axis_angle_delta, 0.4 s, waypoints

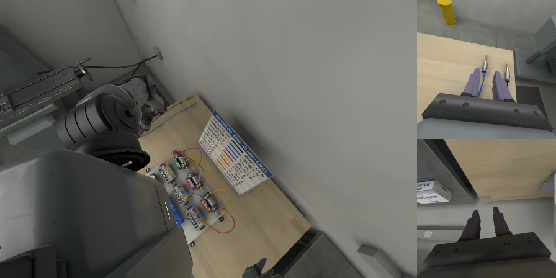R 299 -274 215, 68 1 -73, -18 97 -16, 31. L -112 594 52, -75 -20 -63, -25 97 0, 31. Base. Head 68 69. Camera 181 52 965, 14 34 -93, 93 -37 0

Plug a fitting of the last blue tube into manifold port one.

right position: 0.0 -0.2 0.1; rotation: -0.98 -0.14 -0.13 0.1
left position: -2.7 -1.1 -2.9; rotation: -0.23 0.96 -0.14 3.7
base: 0.0 0.0 0.0
head: -0.1 0.0
